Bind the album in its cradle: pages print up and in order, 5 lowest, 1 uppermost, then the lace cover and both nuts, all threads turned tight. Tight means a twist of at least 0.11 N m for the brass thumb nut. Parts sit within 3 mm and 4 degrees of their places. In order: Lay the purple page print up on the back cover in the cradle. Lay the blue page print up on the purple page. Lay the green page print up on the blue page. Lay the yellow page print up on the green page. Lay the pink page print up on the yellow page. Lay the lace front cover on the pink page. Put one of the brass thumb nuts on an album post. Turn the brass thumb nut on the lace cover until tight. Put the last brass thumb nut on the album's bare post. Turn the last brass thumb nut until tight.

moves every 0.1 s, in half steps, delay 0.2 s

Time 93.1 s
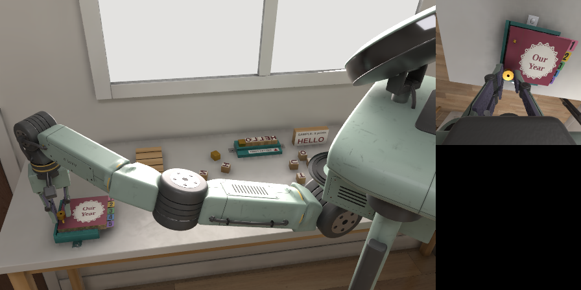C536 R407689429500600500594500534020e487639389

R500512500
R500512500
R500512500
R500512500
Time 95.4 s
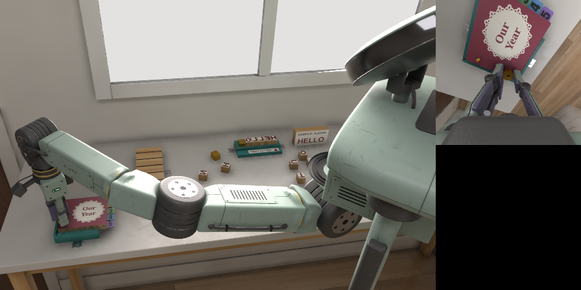C536 R407692429500600500540500408020e486643387

R501500502502612501500
R502502501502610501500
R500502500502612501500
R500500500500612500500
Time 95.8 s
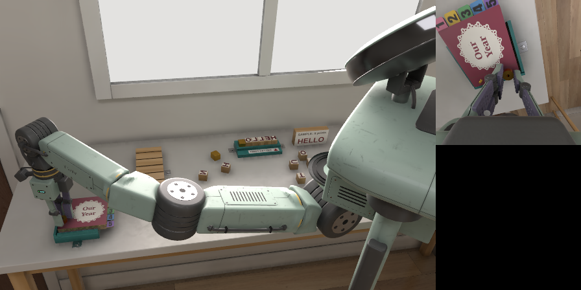C536 R407692429500600500464500407020e486644387

R500500500500612500500
R500500500500612500500
R500500500500612500500
R500500500500610500500
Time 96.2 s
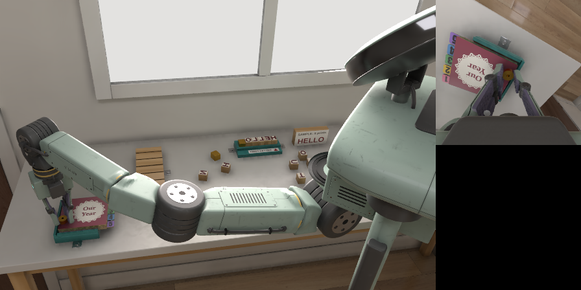C536 R407692429500600500408500460020e486645387

R500500500501612498500
R500500500501610498500
R500500500500612500500
R500500500500612500500
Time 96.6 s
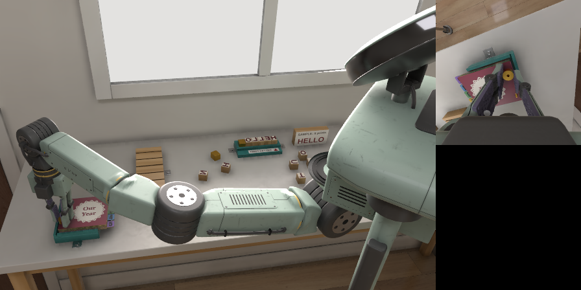C536 R407692429500600500406500535020e486646387

R500500500500612500500
R500500500500612500500
R500500500500612500500
R500500500500602500500
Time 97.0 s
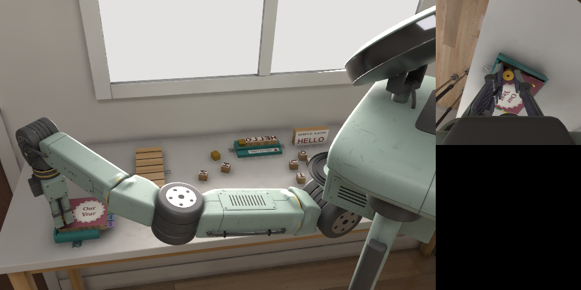C536 R407692429500600500459500591020e486647387

R500500500500568500500
hold
R500500500500506500500
hold
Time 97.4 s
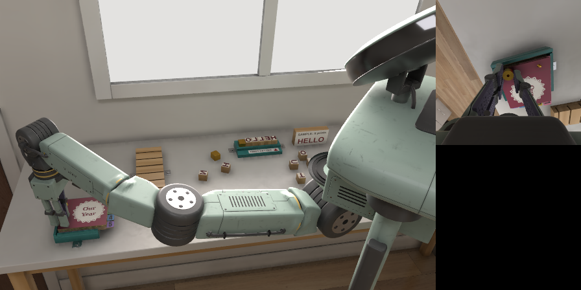C536 R407692429500600500517500599020e486647387

hold
R500500500500482500510
R500500500500462500508
R500500500500428500500
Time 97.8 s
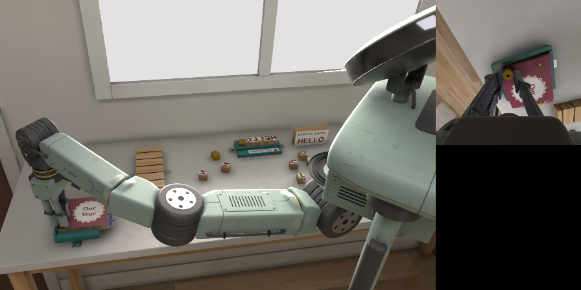C536 R407692429500600500517500599020e486647387

R500500500500402500500
R500500500500386500500
R500500500500382500500
R500500500500384500500
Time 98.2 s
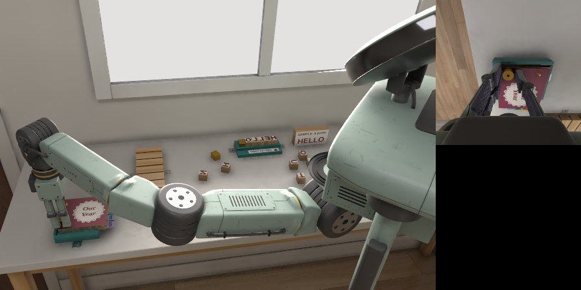C536 R407692429500600500463500593028e486647387

R500500500500382500500
R500500500500384500500
R500500500500386500500
R500500500500386500500
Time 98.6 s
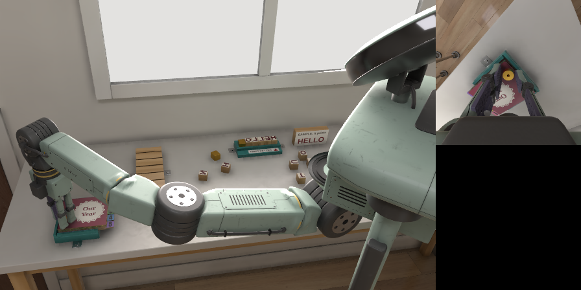C536 R407692429500600500407500536028e486646387

R500500500500384500500
R500500500500384500500
R500500500500382500500
R500500500502386501500
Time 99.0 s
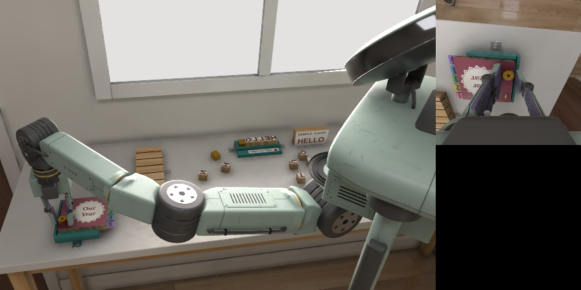C536 R407692429500600500410500457028e486645387

R500500500500384500500
R500500500500384500500
R500500500500384500500
R500500500500384500500
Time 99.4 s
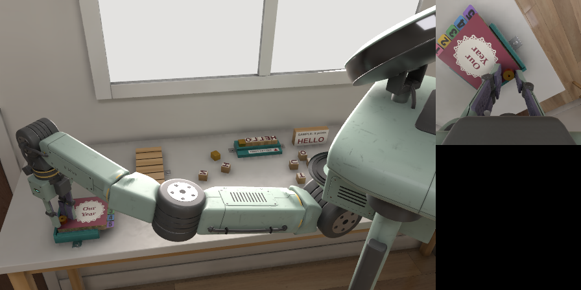C536 R407692429500600500470500405028e486643387

R500498500500380500500
R500500500500384500500e500500500
R500500500500386500500
R500502500500384500500
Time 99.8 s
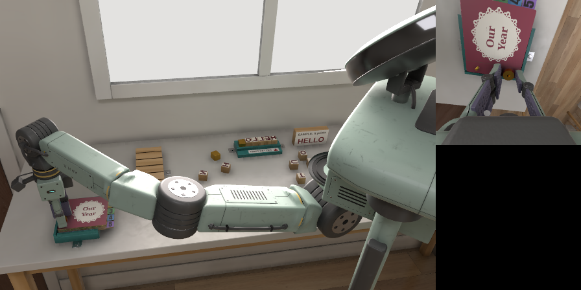C536 R407692429500600500550500413028e487642387

R500500500500384500500
R500500500500384500500
R500498500500382500500
R500500500500382500500
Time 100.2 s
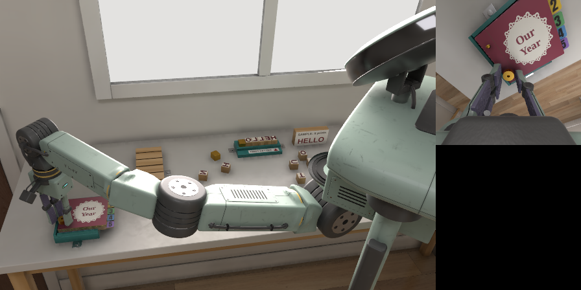C536 R407692429500600500597500476028e487641387

R500500500500390500500
R500500500500430500500
hold
hold
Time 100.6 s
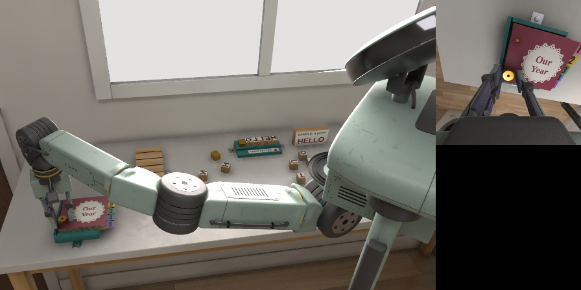C536 R407692429500600500586500552028e487640388

hold
R500500500500516500472
R500500500500536500500
R500500500500570500500
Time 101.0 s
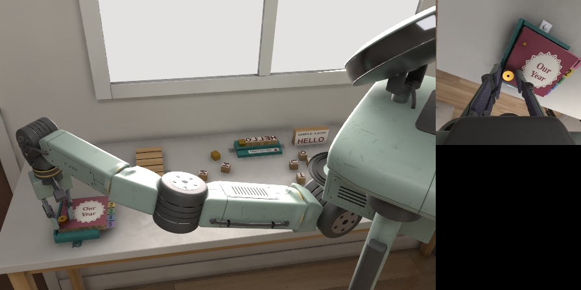C536 R407692429500600500583500555028e487640388

R500502500500596500500
R500502500500614500500
R500500500500616500500
R500500500500618500500
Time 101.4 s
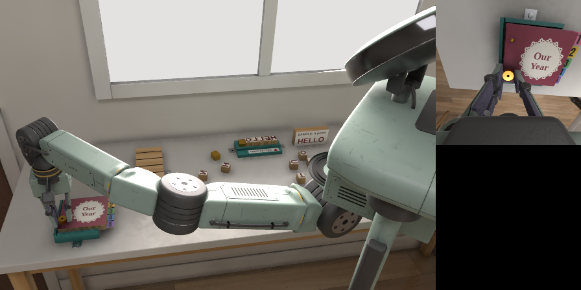C536 R407692429500600500600500506020e487641388

R500502500500616500500
R500500500500618500500
R500500500500618500500
R500500500500618500500
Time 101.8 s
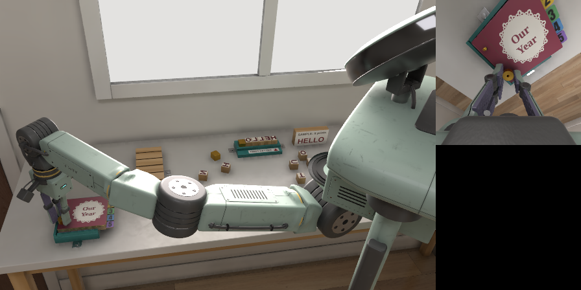C536 R407692429500600500572500431020e487642387

R500500500500618500500
R500500500500618500500
R499500502500616500500
R499500502500618500500
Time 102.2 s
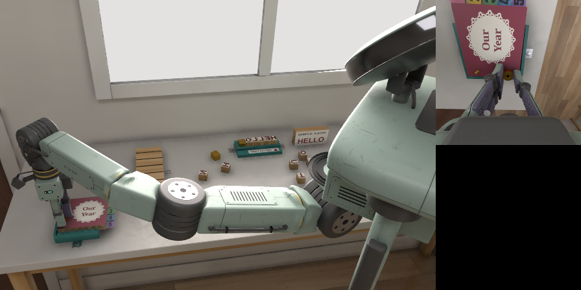C536 R407692429500600500498500400020e486644387

R499500502500618500500
R499502502500616500500
R501502502500618500500
R501500502500618500500
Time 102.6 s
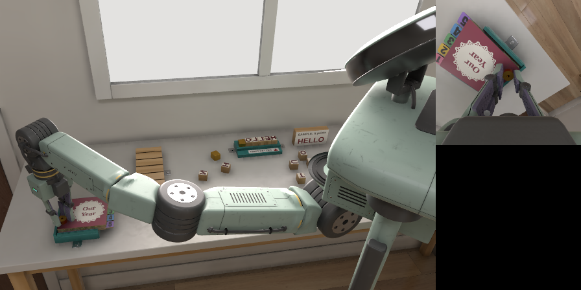C536 R407692429500600500425500433020e486645387

R501500502500618500500
R499500502500618500500
R500500500500618500500
R500500500500618500500
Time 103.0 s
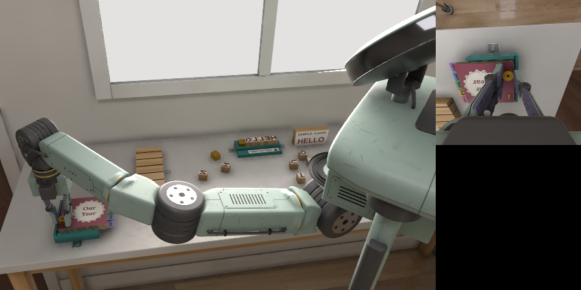C536 R407692429500600500400500509020e486646387

R500500500500616500500
R500500500500618500500
R500500500500616500500
R500500500500618500500
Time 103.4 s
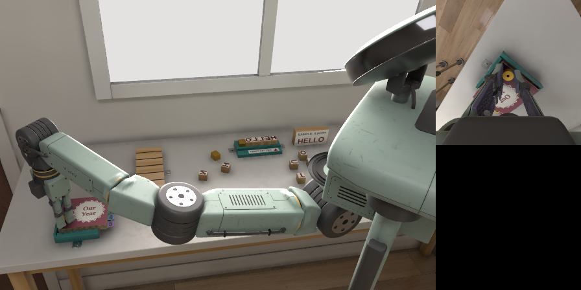C536 R407692429500600500439500579020e486647387

R500500500500610500500
R500500500500572500500
R500500500500530500500
hold
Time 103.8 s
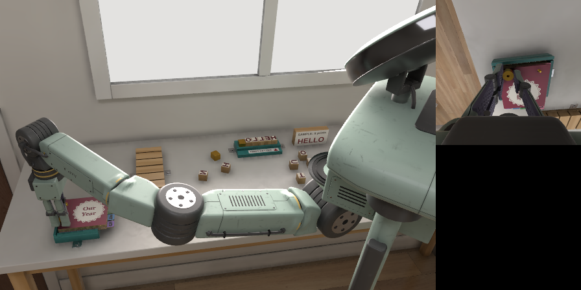C536 R407692429500600500512500599020e485647387

hold
R500500500500484500510
R500500500500462500508
R500500500500428500500
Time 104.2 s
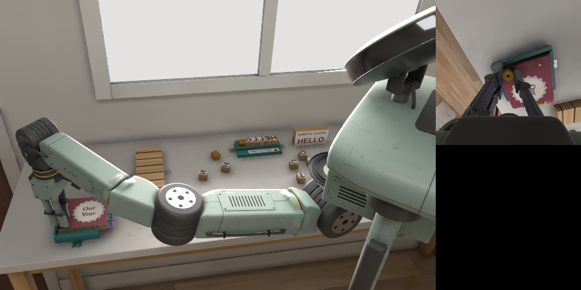C536 R407692429500600500517500599020e485647387

R500500500500402500500
R500500500500386500500
R500500500500386500500
R500500500500384500500
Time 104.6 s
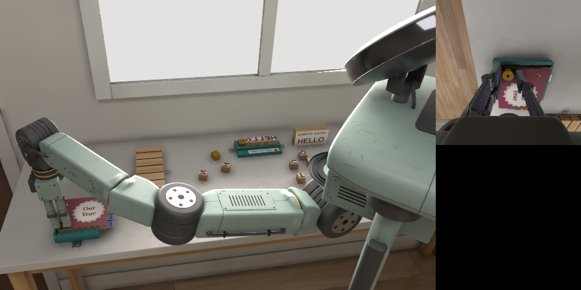C536 R407692429500600500463500593028e486647387

R500500500500382500500
R500500500500384500500
R500500500500382500500
R500500500500386500500
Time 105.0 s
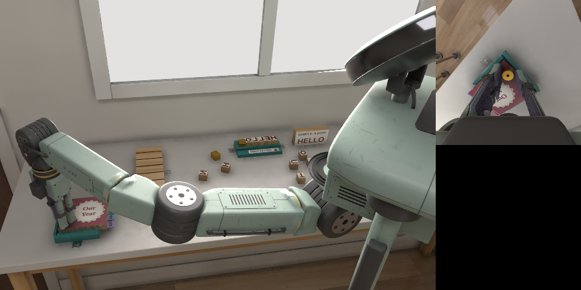C536 R407692429500600500407500536028e486646387

R500500500500384500500
R500500500500384500500
R500500500500382500500
R500500500500382500500
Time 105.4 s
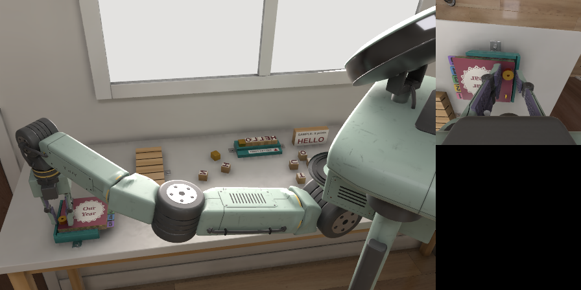C536 R407692429500600500409500458028e486645387

R500500500500384500500
R500500500500384500500
R500500500500382500500e501502498
R500500500500384500500
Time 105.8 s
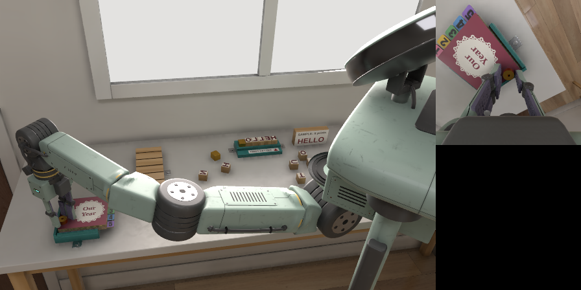C536 R407692429500600500470500405028e486643387

R500500500500382500500
R501500498500384500500
R500498500500384500500
R500500500501382498500
